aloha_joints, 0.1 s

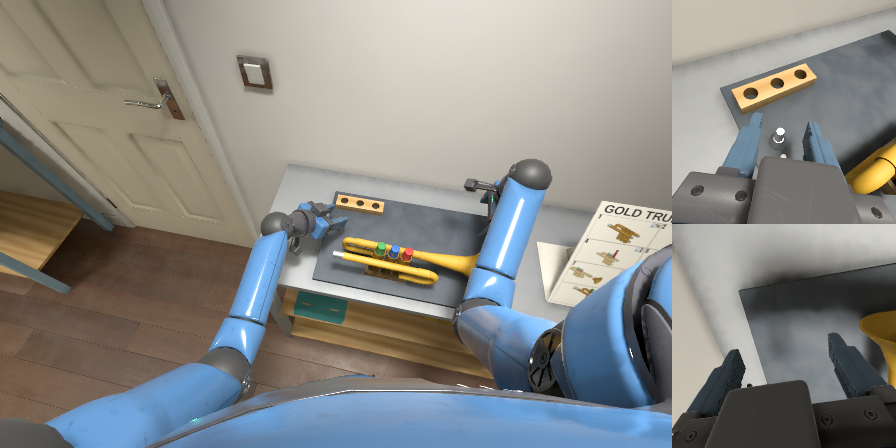R joints 35 18 96 2 -102 77, 494 -493 124, 19 -9 -98, -91 36 -21, 94. L joints -21 13 80 39 -52 -51, 588 -95 94, 44 -69 -57, -85 -52 -2, 47. Torso joints 719. Base. Camera 99 -11 831, 53 -9 -84, -16 -99 0
[-0.362, 0.233, 1.402, 0.679, -0.907, -0.897, 0.50, 0.607, 0.312, 1.671, 0.037, -1.778, 1.348, 1.00, 0.719, 0.000, 0.000, 0.000]

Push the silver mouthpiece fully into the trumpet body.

[-0.357, 0.238, 1.373, 0.710, -0.885, -0.903, 0.50, 0.607, 0.311, 1.673, 0.037, -1.778, 1.348, 1.00, 0.719, 0.000, 0.000, 0.001]
